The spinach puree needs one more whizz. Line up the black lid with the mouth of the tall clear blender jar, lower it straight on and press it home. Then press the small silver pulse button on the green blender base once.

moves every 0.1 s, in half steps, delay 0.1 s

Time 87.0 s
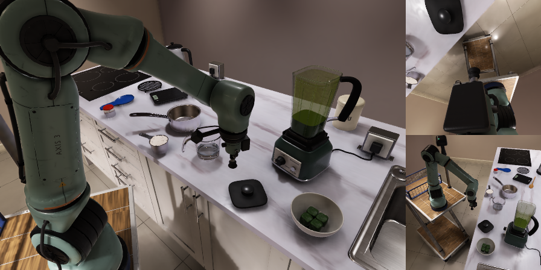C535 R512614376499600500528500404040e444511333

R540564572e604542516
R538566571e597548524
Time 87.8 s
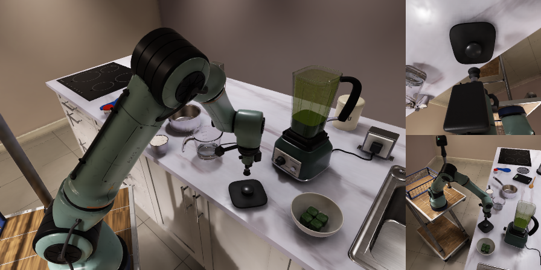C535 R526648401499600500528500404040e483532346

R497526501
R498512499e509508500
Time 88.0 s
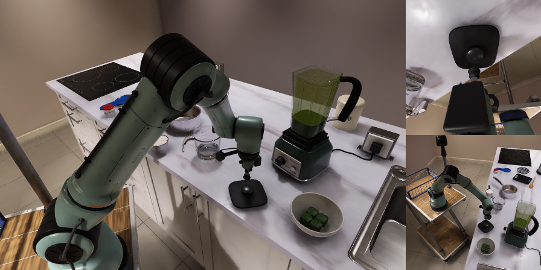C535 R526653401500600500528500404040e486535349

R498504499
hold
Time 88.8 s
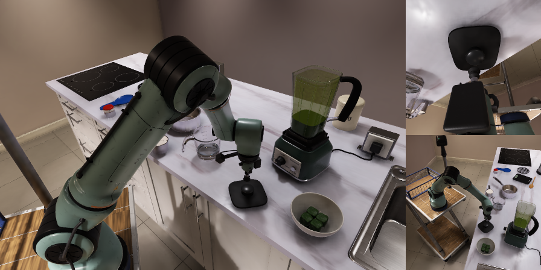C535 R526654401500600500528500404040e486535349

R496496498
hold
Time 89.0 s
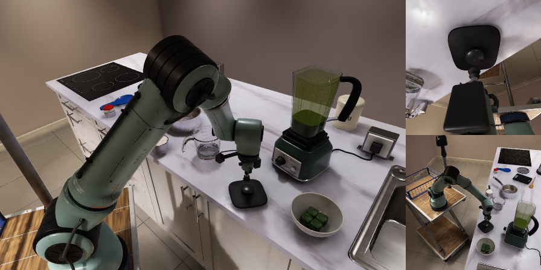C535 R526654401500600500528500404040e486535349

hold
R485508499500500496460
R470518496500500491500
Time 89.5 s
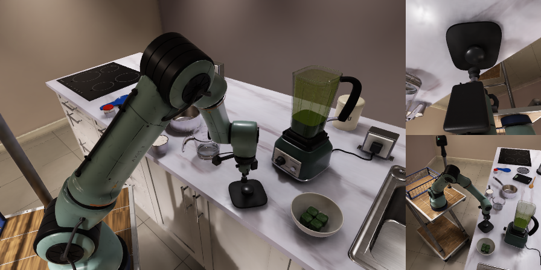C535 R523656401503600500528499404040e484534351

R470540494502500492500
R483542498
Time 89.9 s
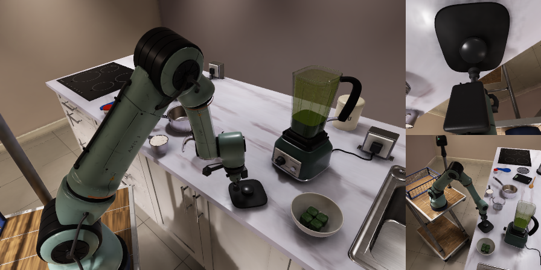C535 R517665400508600501528499404000e480534361

R498520499
R498514499
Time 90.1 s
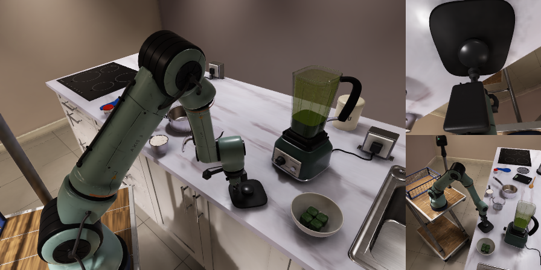C535 R517669399508600501528499404000e482536364

R498506499
R498502499
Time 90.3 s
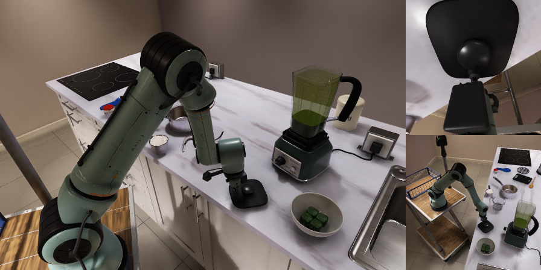C535 R517669399508600501528499404000e482537365

R498484499e499494484
R498462499e494482468
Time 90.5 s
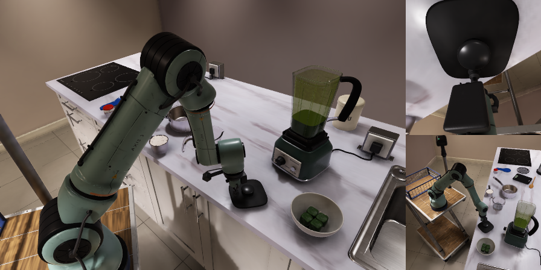C535 R517670399508600501528499404000e482537365

R498440499e484470456
R499430502e479468453
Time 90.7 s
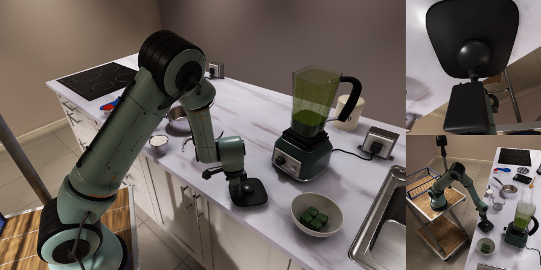C535 R517664399508600501528499404000e480533359

R500442500e482474464
R498462499e488484478
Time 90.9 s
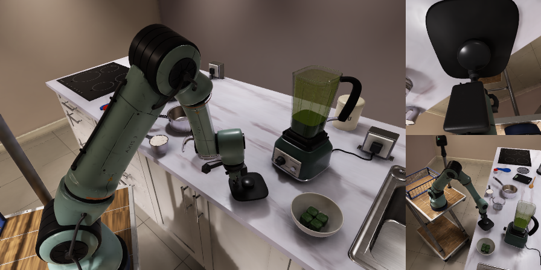C535 R517658399509600501528499404000e478531356

R497482501e494494490
Re499498497
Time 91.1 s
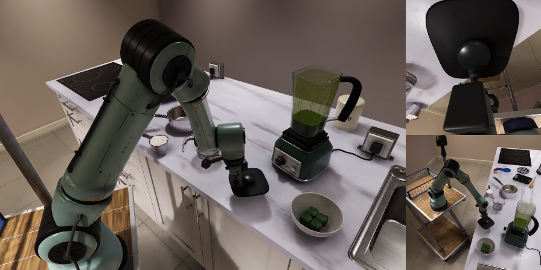C535 R517654399508600501528499404000e477529354

R500498500
hold
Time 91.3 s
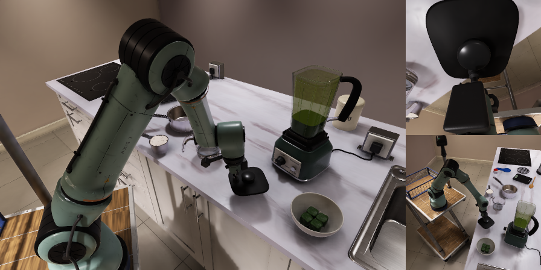C535 R517654399508600501528499404000e477529353

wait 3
R499498502
hold
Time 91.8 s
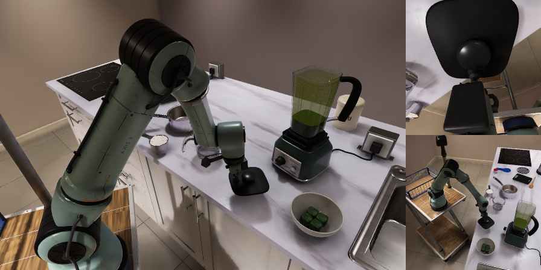C535 R517654399508600501528499404000e477529353

hold
hold
R502482501499498497500
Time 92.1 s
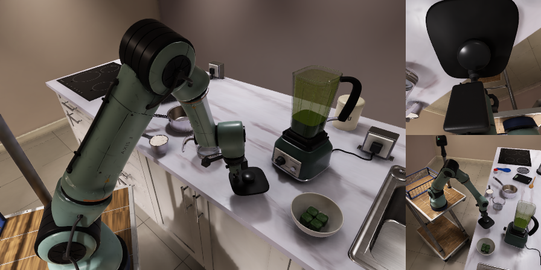C535 R517654400508600501528499404000e477529353

R505460503499494497500
R508436506502490496500
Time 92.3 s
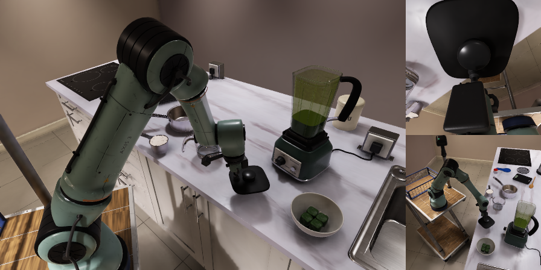C535 R518651400509600501529498404000e476528353

R513420506502488496500
R516404508501486494500
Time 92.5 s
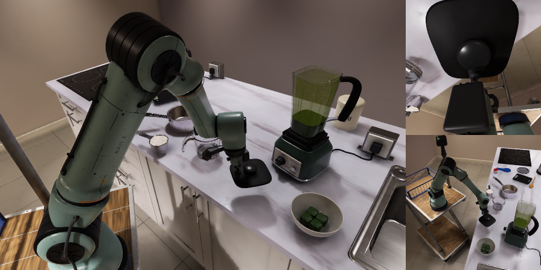C535 R519641401511599502534498406000e471524348

R517398511501486494500
R517396511503484495500e463474466
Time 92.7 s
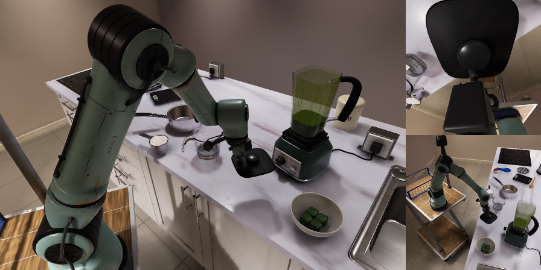C535 R521632402513599503538498408000e469522346

R518394509503484495500e464478469
R518394509501486494500e463480477
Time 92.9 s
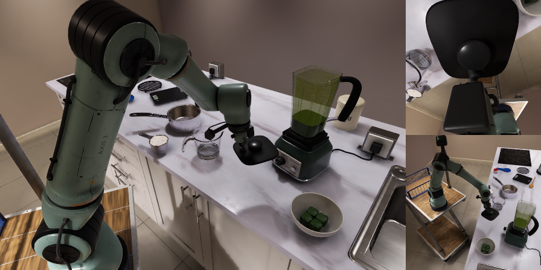C535 R524618403515599506545498411000e462518341

R517396511501486494500
R517396511501484494500
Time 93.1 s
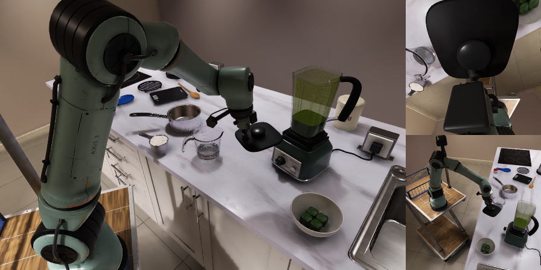C535 R526607404517598507550497413000e459516339

R517396511503484495500
R515396510503484495500
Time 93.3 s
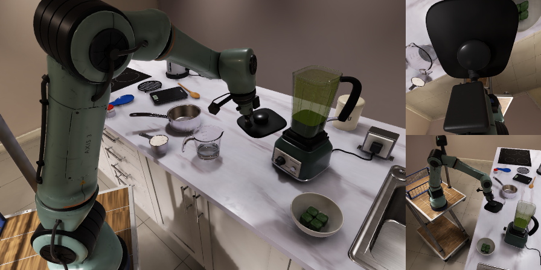C535 R528595405518598509555497417000e455515338

R518396509501484494500
R520396510501486494500
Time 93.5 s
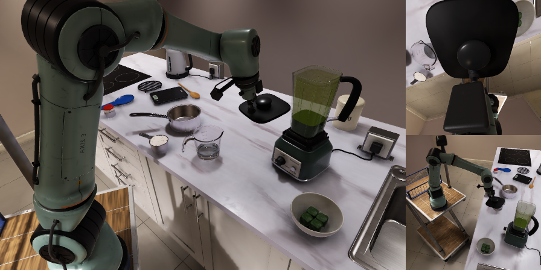C535 R529586406520597510559497419000e454514337

R521398513503486495500e503500495
R533406519504484493500e524508496
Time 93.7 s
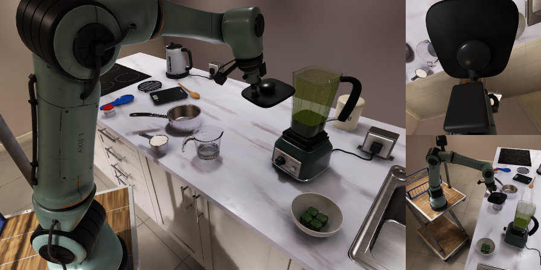C535 R531575407521597512563496423000e453514337

R551418528501486494500
R568446539500492496500
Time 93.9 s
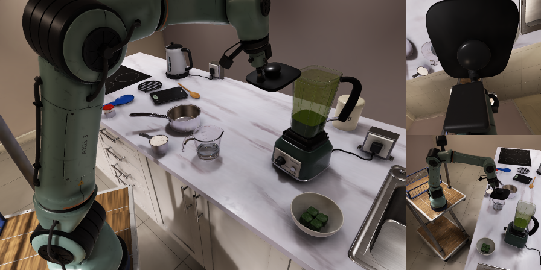C535 R537563411523596514569495427000e458516338

R582474546
R584500547
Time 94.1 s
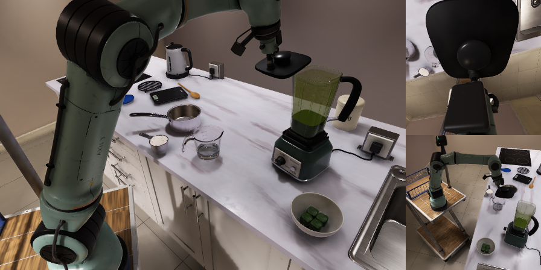C535 R544560414523596515569494428000e463518339

R579518544
R573522541
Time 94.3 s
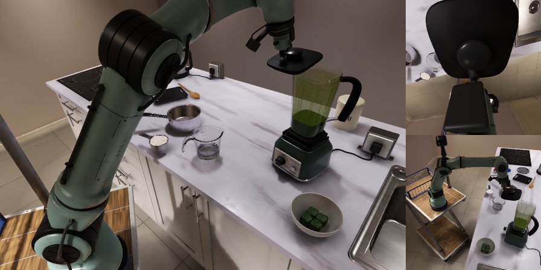C535 R556561420523596515569494428000e477528348

R571524540
R568522539
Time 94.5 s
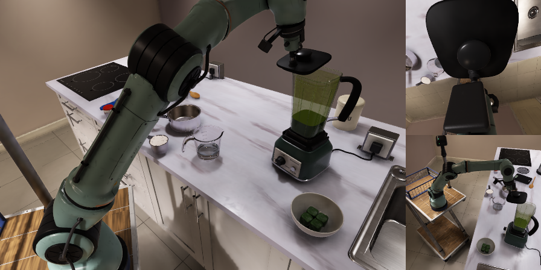C535 R562563424523596515569494428000e481531351

R561520535
R546514525
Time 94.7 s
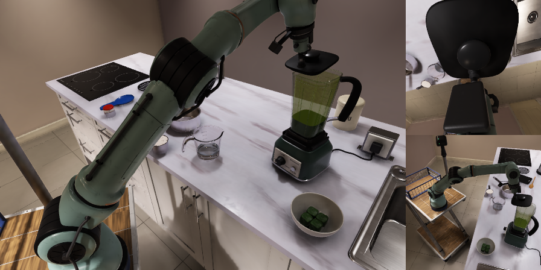C535 R569566428523596515569494428000e487539358

R529508517
R517504511
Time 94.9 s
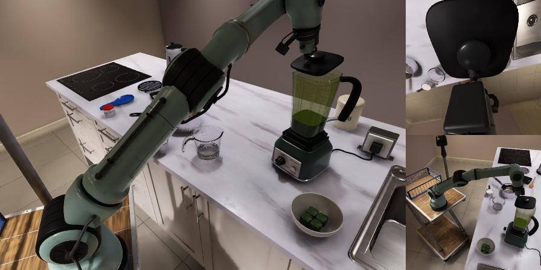C535 R574567430523596515569494428000e490545365

R509502504
hold
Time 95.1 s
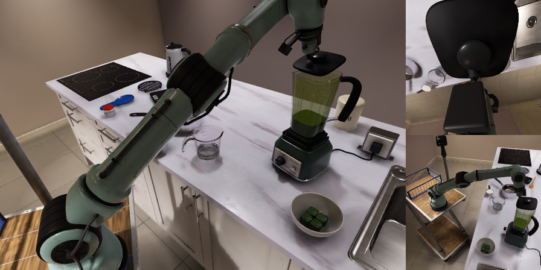C535 R576568431524596515569494428000e492549369

hold
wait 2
R500510500498500504500
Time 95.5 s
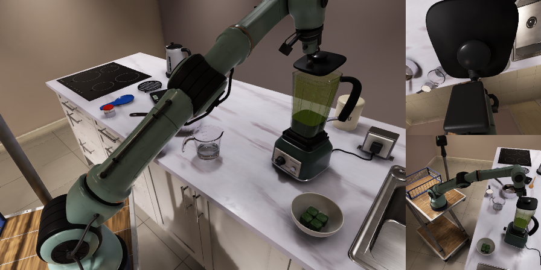C535 R576568431524596515569494428000e492549369

R502520501496500507500
R502522501496500507500
